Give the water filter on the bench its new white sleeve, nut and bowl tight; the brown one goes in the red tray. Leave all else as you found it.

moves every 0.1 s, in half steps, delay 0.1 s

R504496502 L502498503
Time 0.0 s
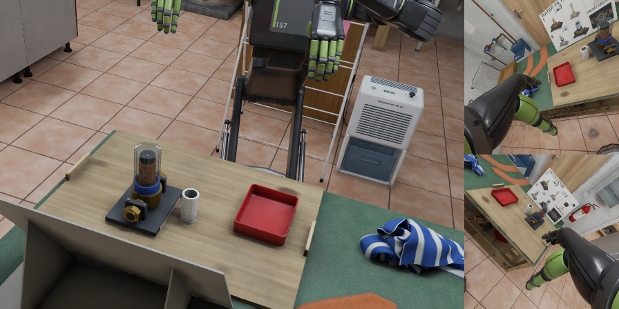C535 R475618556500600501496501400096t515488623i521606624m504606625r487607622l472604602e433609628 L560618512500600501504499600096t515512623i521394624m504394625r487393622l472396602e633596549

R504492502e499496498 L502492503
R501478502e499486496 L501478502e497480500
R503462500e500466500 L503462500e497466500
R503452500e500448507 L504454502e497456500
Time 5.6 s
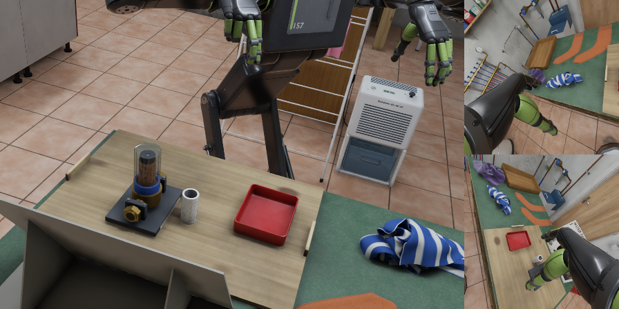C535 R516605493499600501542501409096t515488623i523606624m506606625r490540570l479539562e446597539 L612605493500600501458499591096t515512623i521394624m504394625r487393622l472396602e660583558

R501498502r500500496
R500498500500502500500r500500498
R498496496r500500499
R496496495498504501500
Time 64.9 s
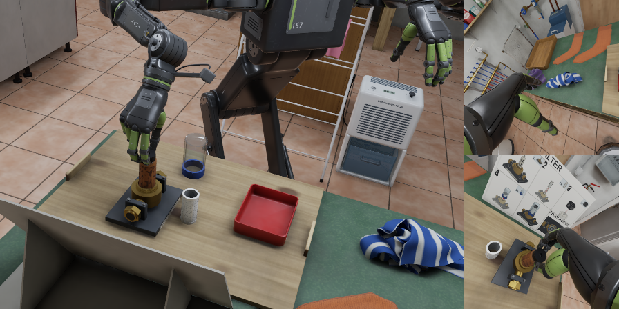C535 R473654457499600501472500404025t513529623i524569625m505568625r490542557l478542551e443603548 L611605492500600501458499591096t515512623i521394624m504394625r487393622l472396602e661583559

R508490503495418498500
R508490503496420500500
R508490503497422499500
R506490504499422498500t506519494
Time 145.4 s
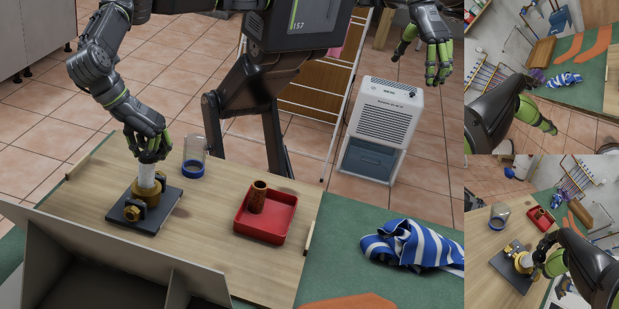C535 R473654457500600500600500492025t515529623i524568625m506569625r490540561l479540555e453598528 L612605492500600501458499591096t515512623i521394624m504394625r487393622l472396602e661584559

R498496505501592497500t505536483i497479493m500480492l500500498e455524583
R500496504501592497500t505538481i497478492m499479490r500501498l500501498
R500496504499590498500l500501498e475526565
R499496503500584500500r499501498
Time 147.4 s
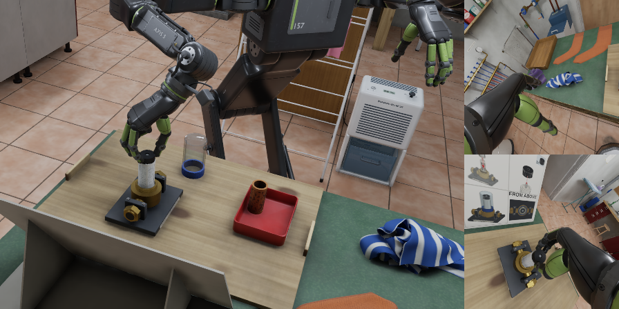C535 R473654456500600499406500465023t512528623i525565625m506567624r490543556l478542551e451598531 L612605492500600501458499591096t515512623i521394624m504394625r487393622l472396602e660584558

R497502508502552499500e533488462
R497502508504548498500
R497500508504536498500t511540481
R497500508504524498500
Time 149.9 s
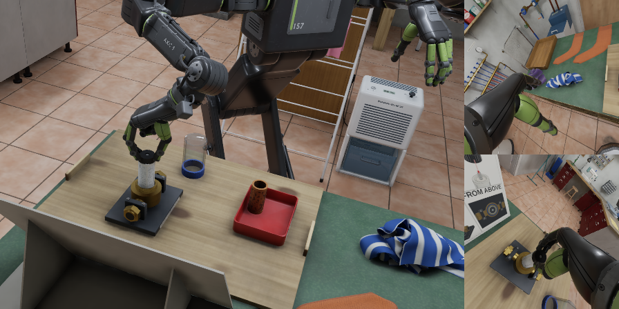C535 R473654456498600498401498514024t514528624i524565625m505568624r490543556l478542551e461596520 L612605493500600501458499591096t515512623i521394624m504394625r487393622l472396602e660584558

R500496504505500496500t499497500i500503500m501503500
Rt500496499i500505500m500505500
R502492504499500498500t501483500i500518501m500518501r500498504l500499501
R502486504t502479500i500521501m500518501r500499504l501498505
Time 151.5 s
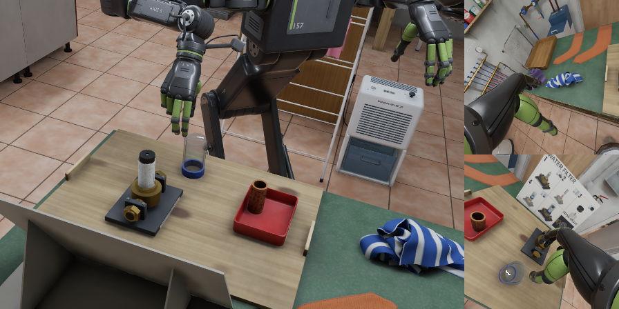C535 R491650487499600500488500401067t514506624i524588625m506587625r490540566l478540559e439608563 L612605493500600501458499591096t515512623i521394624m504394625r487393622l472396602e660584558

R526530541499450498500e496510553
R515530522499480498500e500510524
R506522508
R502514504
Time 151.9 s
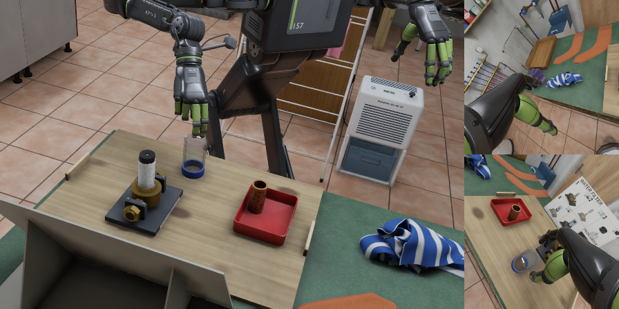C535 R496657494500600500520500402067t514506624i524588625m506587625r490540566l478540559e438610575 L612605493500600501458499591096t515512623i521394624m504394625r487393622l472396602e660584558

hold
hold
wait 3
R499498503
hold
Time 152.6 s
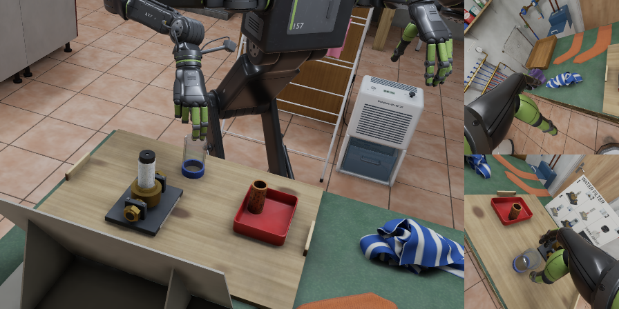C535 R496658494501600500520500402067t514506624i524588625m506587625r490540566l478540559e438610575 L612605493500600501458499591096t515512623i521394624m504394625r487393622l472396602e660584558

hold
hold
R501512502
R500528500
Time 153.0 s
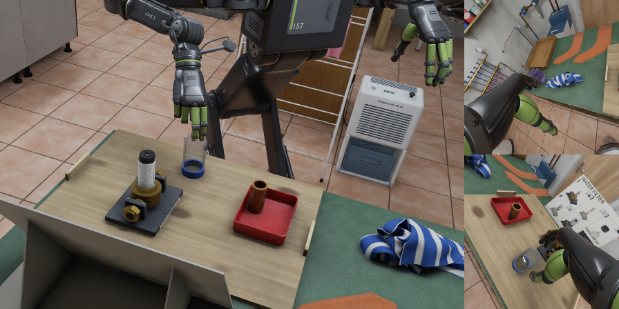C535 R495659494501600500520500402067t514506624i524588625m506587625r490540566l478540559e438610575 L612605493500600501458499591096t515512623i521394624m504394625r487393622l472396602e660584558

R501540502
R502544504
R501536502
R501524502t501507500i500493500m500494500
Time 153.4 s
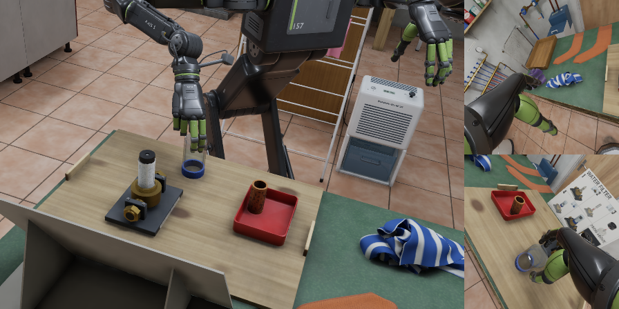C535 R495668494500600500520500402067t514506624i524588625m506587625r490540566l478540559e438610574 L612605493500600501458499591096t515512623i521394624m504394625r487393622l472396602e660584558

R502514504t501513500i500487500m500488500
R502508504t500513500i500487500m500488500
Rt500501500i499500500m500501500r500500499
Rt501509500i499498500m500501500r500501498l501500499
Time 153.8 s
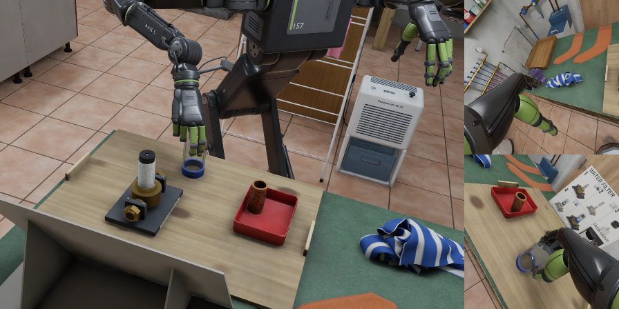C535 R495671494500600500520500402052t515513624i524580625m506578625r490540566l478540559e438609574 L612605493500600501458499591096t515512623i521394624m504394625r487393622l472396602e660584558

Rt502518497i499493499m500496498r500500497l501500497
Rt502521497i499490499m500492498r500500497
R501496502t502523496i499486498m500489498r500500497l501500498
R501478502i499485498r500500497l500500498e501504506
R501454502499496503500r500500497l500500498e502506508
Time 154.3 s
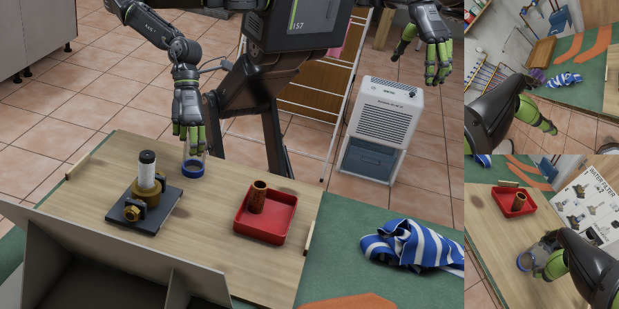C535 R495671494500600500520500402049t515516624i524581625m506579625r490540563l479540556e438609574 L612605493500600501458499591096t515512623i521394624m504394625r487393622l472396602e660584558

R501432502499484503500t502523495r500500497l500500498e499498512
R500418500498470501500e499492512
R498414501498460501500r500501497l500501498e498494510
R496416497498456501500e501496493
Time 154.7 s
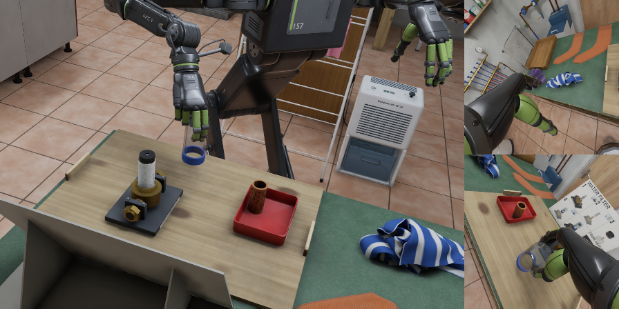C535 R495658494499600500532500405049t515515624i524580625m506578625r490540559l479540554e438609576 L612605493500600501458499591096t515512623i521394624m504394625r487393622l472396602e660584558

R491418485500452500500e501498473
R482420471500450500500r499501499l500501499e501496455
R472430455498450501500
R464440442498448501500
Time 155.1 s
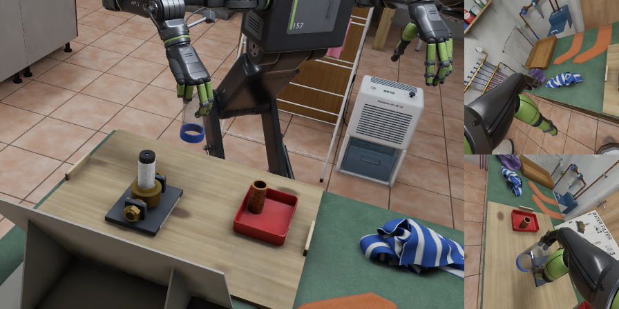C535 R493640490499600500563501423049t515515624i524580625m506578625r490541557l478541552e438608571 L612605493500600501458499591096t515512623i521394624m504394625r487393622l472396602e660584558

R457450432498446501500r500502499l500500499
R453460427498446501500
R450466426498446501500
R451470428498448501500
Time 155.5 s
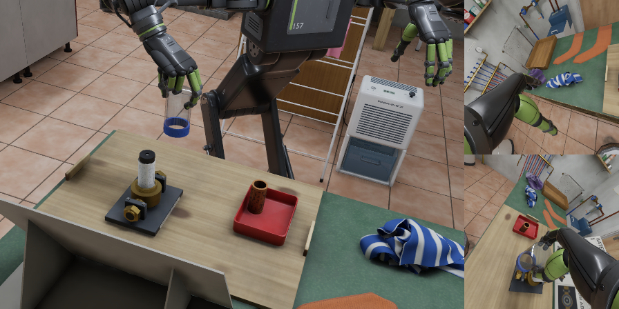C535 R484630475500600500589500455049t515515624i524580625m506578625r490543556l478542551e441603553 L612605492500600501458499591096t515512623i521394624m504394625r487393622l472396602e660584558

R455480433497458504500
R460494439497472504500
R472508460499484503500
R483518483
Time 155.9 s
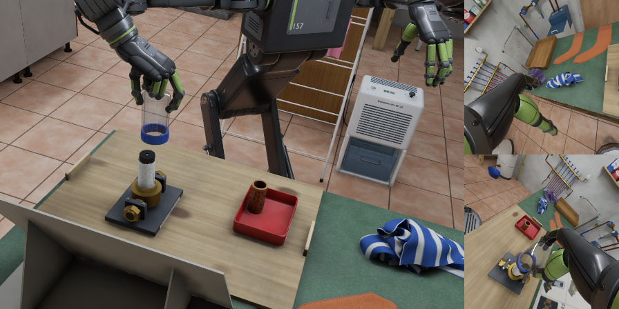C535 R475626460501600500599499486049t515515624i524580625m506578625r490543556l478542551e450596533 L612605492500600501458499591096t515512623i521394624m504394625r487393622l472396602e661584559

R492516497
R497508504
R500504504
hold
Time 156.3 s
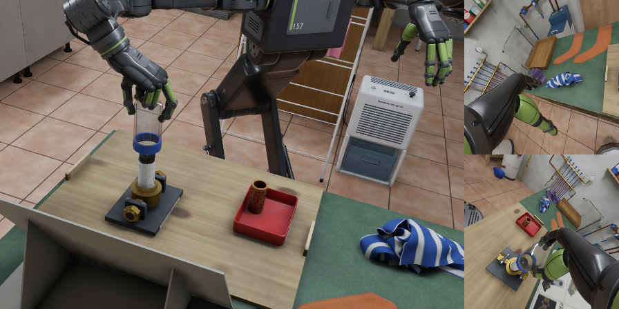C535 R472629457500600500599500489049t515515624i524580625m506578625r490543556l478542551e452596530 L612605493500600501458499591096t515512623i521394624m504394625r487393622l472396602e661584559

hold
hold
hold
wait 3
R502494504
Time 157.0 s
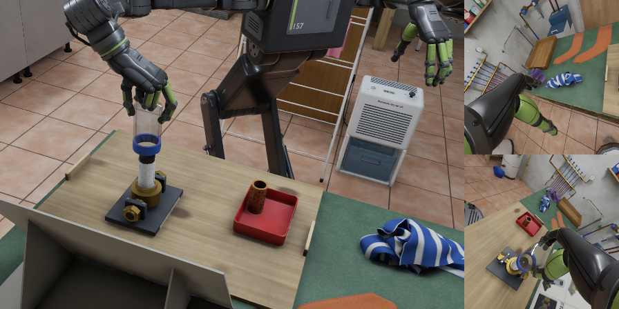C535 R472630457500600500599500488049t515515624i524580625m506578625r490543556l478542551e452596530 L612605493500600501458499591096t515512623i521394624m504394625r487393622l472396602e661584559

hold
R502496504
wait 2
R502508504
R502522504
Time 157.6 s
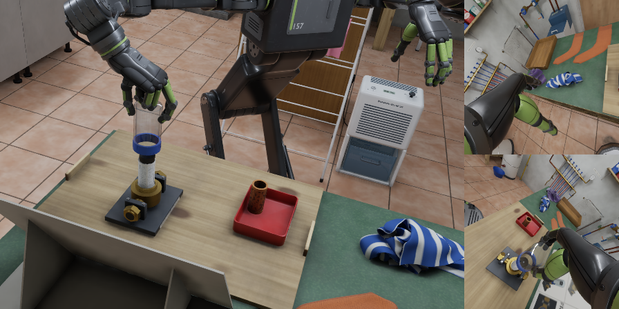C535 R472629457500600500599500488049t515515624i524580625m506578625r490543556l478542551e452596530 L612605493500600501458499591096t515512623i521394624m504394625r487393622l472396602e661584559

R502536504
R502542504497500499500
R502546504
R500546504500502500500
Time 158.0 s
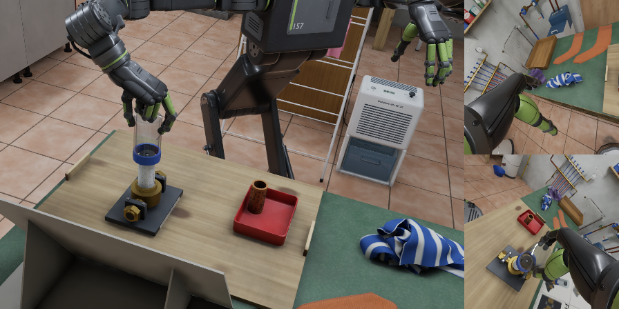C535 R473637457500600500599500488049t515515624i524580625m506578625r490543556l478542551e451597531 L612605493500600501458499591096t515512623i521394624m504394625r487393622l472396602e661584559

R499546503
R501544502
R501536502
R502526504
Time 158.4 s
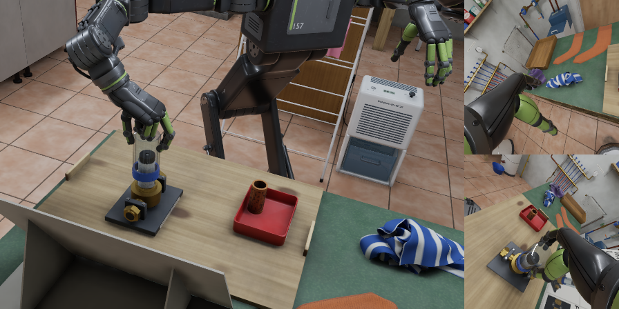C535 R472649457500600500599500488049t515515624i524580625m506578625r490543556l478542551e451599532 L612605493500600501458499591096t515512623i521394624m504394625r487393622l472396602e661584559

R502514504
R502506504
R502502504
hold
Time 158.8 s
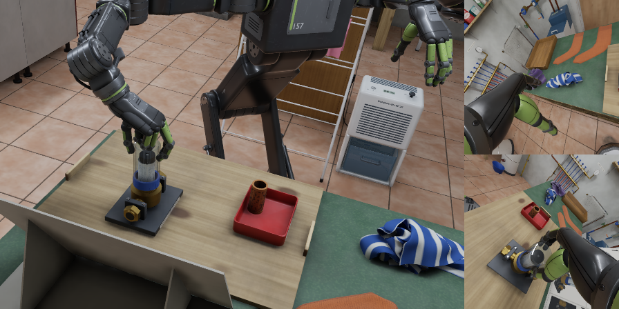C535 R473653457500600500599500488049t515515624i524580625m506578625r490543556l478542551e451600532 L612605493500600501458499591096t515512623i521394624m504394625r487393622l472396602e661584559

hold
R499500503500522500500
R499500503500546500500
R498500505502572499500
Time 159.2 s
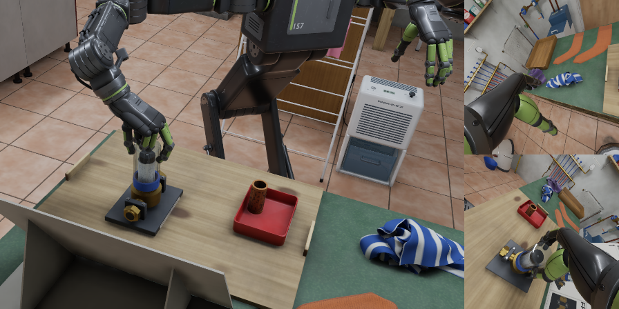C535 R473654456500600499597500477049t513516624i524580625m506579625r490543556l478542551e450600533 L612605492500600501458499591096t515512623i521394624m504394625r487393622l472396602e660584558

R497498508502590499500t506523496
R498498510501590497500e471508569 Le496500497
R499498507501584497500e479508554
R501498506501578497500
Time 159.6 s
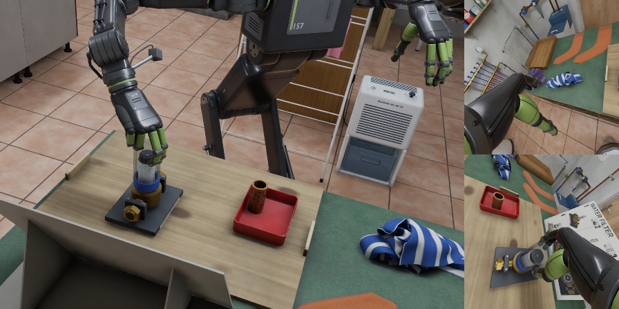C535 R472654457500600500565500424049t514516624i524581625m506579625r490543556l478542551e443601547 L612605493500600501458499591096t515512623i521394624m504394625r487393622l472396602e661584559

R503498507501576497500
R503498507501574497500
R503500507502574499500
R505500506502578499500
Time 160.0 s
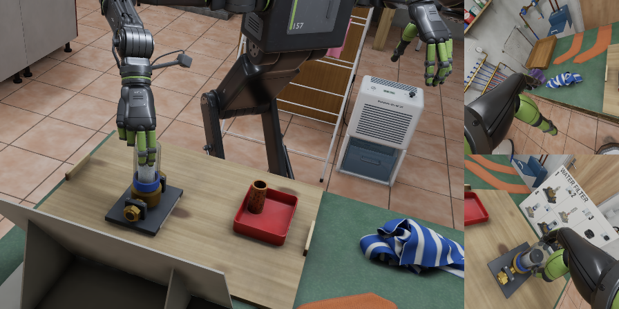C535 R471654457500600500513500401049t515516624i524581625m506579625r490543556l478542551e440600554 L612605493500600501458499591096t515512623i521394624m504394625r487393622l472396602e660584558

R504502505502582499500
R504504505502588499500
R504504505504600498500
R504504503504608500500
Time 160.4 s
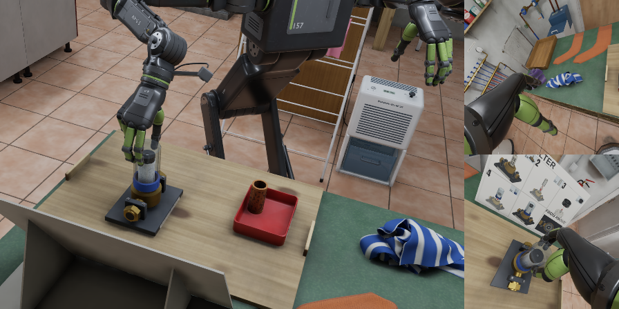C535 R472654457501600499450499414049t516516624i524581625m506579625r490543556l478542551e442599548 L612605493500600500458499591096t515512623i521394624m504394625r487393622l472396602e660584558

R503504501504612500500
R503504501504612500500e557500409 Le497498499
R503504501504612498500
R502504499502610499500
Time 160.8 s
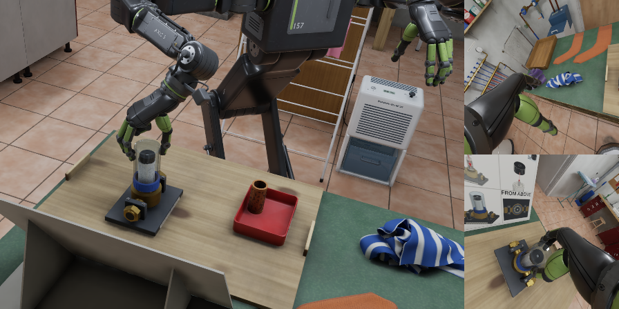C535 R473653458501600499402500480049t515515624i524579625m506577625r490543556l478542551e452600530 L612605493500600501458499591096t515512623i521394624m504394625r487393622l472396602e660584558

R500506500503600501500
R503508501504594498500t504521496i499489499m500493499e557484447 Le500500500
R501506502502582499500t502509499i499496500m500497500e551468458
R500506500502566499500t500499500i500501500m500501500e541476470
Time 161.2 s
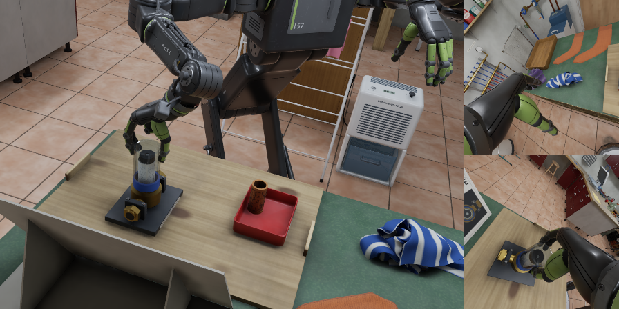C535 R473653458500600499413500550049t514514624i524579625m506577625r490543556l478542551e464599516 L612605493500600500458500591096t515512623i521394624m504394625r487393622l472396602e660584558

R498506501501542497500t500497500i500503500m500503500
R499504503t501496500i500505500m500505500
R502498504498482501500t502495500i500506500m500506500r500498504l500499503
R503494505498450501500i500503500r500499503e479488516
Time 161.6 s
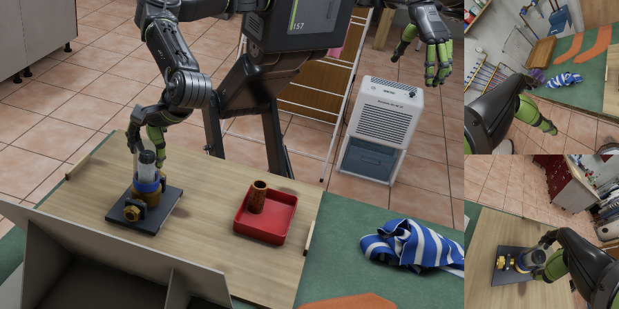C535 R473655457500600500427500568058t514510624i524583625m506582625r490543556l478541551e470596512 L612605492500600501458499591096t515512623i521394624m504394625r487393622l472396602e660584558

R503494505498422501500t501499500r500498506l501498506
R502494504498402501500r500499505
R502496504498394501500r500500504l500500503
R501496502498392501500r500500502l500500502
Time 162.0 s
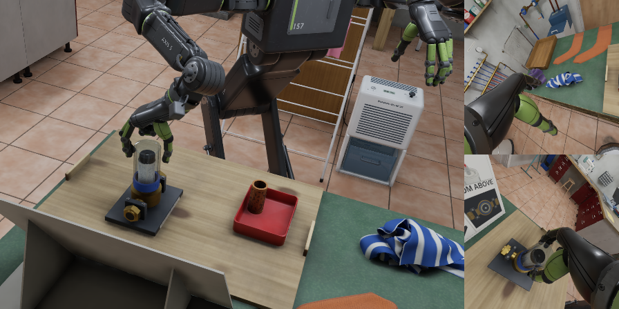C535 R473654457500600500401500512063t515508624i524585625m506585625r490541563l478539557e461595520 L612605493500600501458499591096t515512623i521394624m504394625r487393622l472396602e661584559

R501496502498392501500r500500502
R502496504497392499500
R502494504496390500500r500500502l501500501
R500494504496392500500r500499501
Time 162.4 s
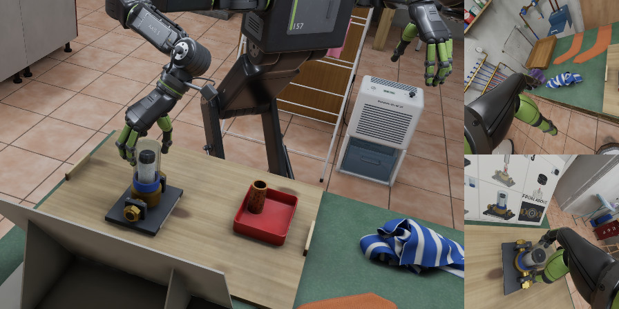C535 R473654457500600500424500435062t515508624i524585625m506585625r490541565l478539559e448599536 L612605493500600501458499591096t515512623i521394624m504394625r487393622l472396602e660584558

R499494503496400500500e470526574
R499494503496410500500
R498494501496414500500
R496494502496420500500
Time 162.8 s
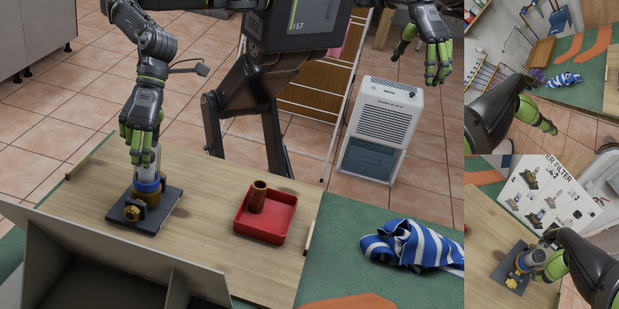C535 R472654457499600500489500401063t515508624i524585625m506585625r490540566l479539559e441604551 L612605493500600501458499591096t515512623i521394624m504394625r487393622l472396602e660584559

R496494502497424499500
R498496501498424501500
R500498500498422501500
R499498503498422501500t500504500i500495500m500497500
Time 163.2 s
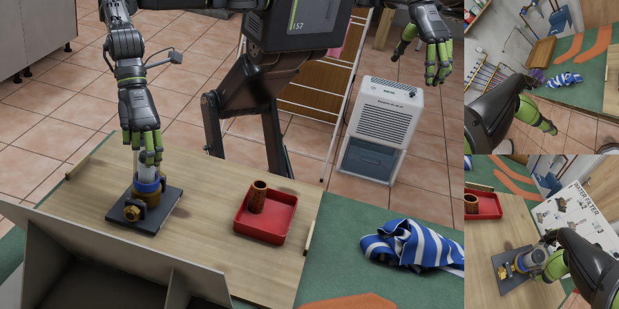C535 R472654457499600500548500412063t515508624i524585625m506585625r490540566l479539559e441604553 L612605493500600501458499591096t515512623i521394624m504394625r487393622l472396602e660584559

R501496502496424502500t500512500i500488500m500488500
R503496501496432502500t500503500i500496500m500495500
R502496504498456501500t500505500i499498500m500499500r500500499l500500499
Rt501513499i499495500m500498499r500500497l500500498
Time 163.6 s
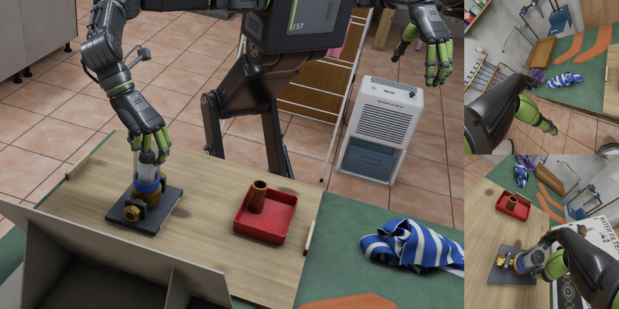C535 R473654457500600499586500449053t515513624i524581625m506580625r490540566l479539559e444602544 L612605492500600501458499591096t515512623i521394624m504394625r487393622l472396602e661584559

R501496506500514500500t501522496i499491499m500493498l501500497
R501496506502540499500t501519497i499490499m500492498r500500497
R500496504502560499500t503522496i499485498m500487498r500500497l501501498
R502496504502572499500r500500497l500500498e486516542
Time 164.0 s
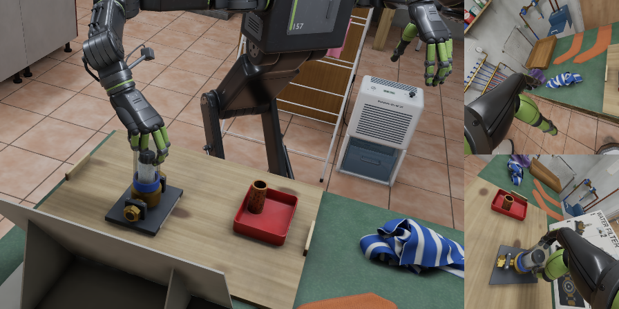C535 R472654457500600500576500435050t514517624i524582625m506582625r490540562l479539556e443602545 L612605493500600501458499591096t515512623i521394624m504394625r487393622l472396602e661584559

R502496504501578497500r500500497l500500498
R502496504501578497500r500500497l500500498
R503498505502578499500
R503498505502578499500r500501498l500501498e501498497
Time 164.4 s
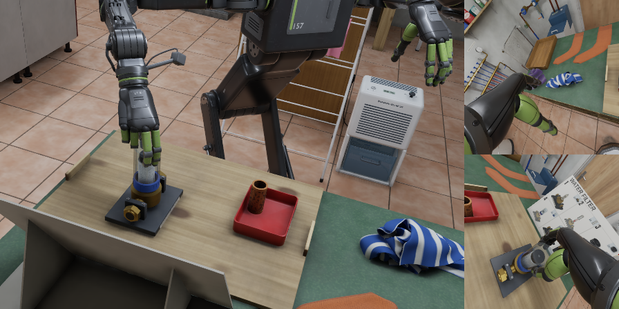C535 R472654457500600500527500404050t515516624i524581625m506581625r490540559l479540553e441604553 L612605493500600501458499591096t515512623i521394624m504394625r487393622l472396602e661584559

R504500505502580499500
R504500503504584500500
R502502504504592500500r500501499l500501499
R502502504504604500500
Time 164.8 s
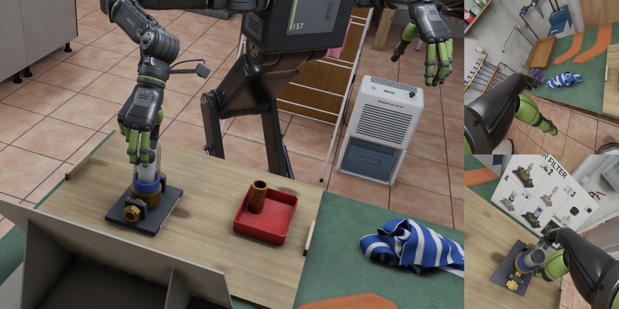C535 R472654457500600500466500406050t515516624i524581625m506580625r490541557l479541552e442603550 L612605493500600501458499591096t515512623i521394624m504394625r487393622l472396602e660584559

R502504504504612500500
R501504502504614500500r499501499e554478408
R501504502504614498500
R501504502504614498500e566480416
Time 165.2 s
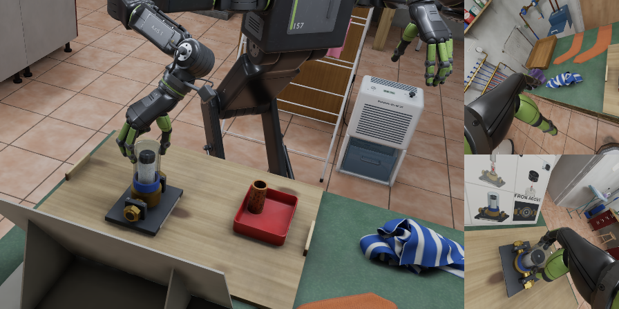C535 R473653457500600498407500462050t515515625i524580625m506579625r490542556l478541551e450599534 L612605493500600501458499591096t515512623i521394624m504394625r487393622l472396602e660584558

R499502503504612500500
R499502503504614498500
R501502502504602498500t501513498i499494499m500496499e561498447
R502502504502582499500t500501500i500501500m500501500e551490458
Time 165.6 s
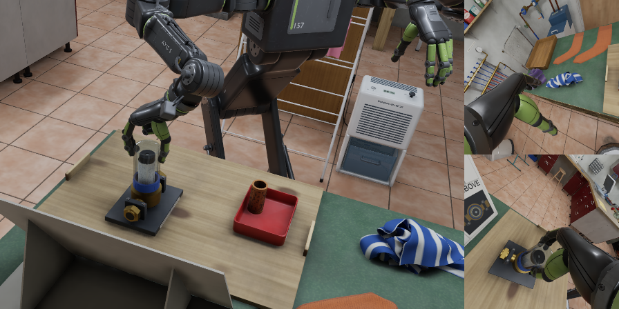C535 R473653457500600499410500544050t515514625i524579625m506578625r490542556l478542551e463596517 L612605492500600501458499591096t515512623i521394624m504394625r487393622l472396602e660583558

R500502504499554498500t500499500i500503500m500503500
R499500503499524498500t500497500i500504500m500504500
R500500504500492500500t501494500i500506500m500506500r500499502l500499501
R502498504500460500500i500504501m500504501r501497503l500499504
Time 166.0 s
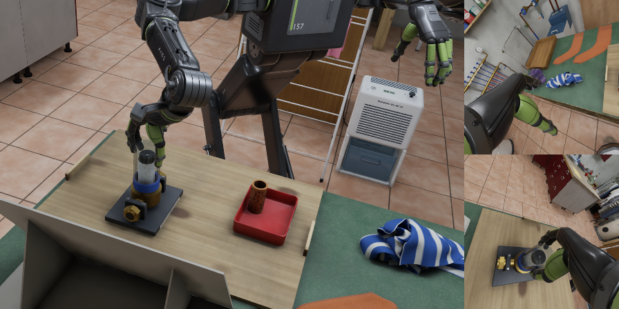C535 R473654457500600499428500569057t514511625i524582625m506582624r490542556l478541551e470595512 L612605492500600501458499591096t515512623i521394624m504394625r487393622l472396602e660584558

R502496504498430501500t500498500r500499506l500499503
R502496504498406501500r500500504l501499505e454494539
R502498504498396501500t500501500r500500503
R502498504498392501500r500500502l501499504
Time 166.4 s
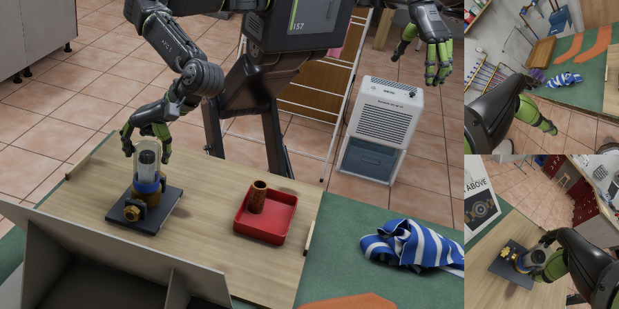C535 R473654457500600500402500518063t515507625i524586626m506586625r490540562l478540556e463595518 L612605493500600501458499591096t515512623i521394624m504394625r487393622l472396602e660584559

R502496504497392499500r500500502l500500502
R502496504497390499500r500500502l500500502
R502496504496392502500r500500502
R500496504496390500500
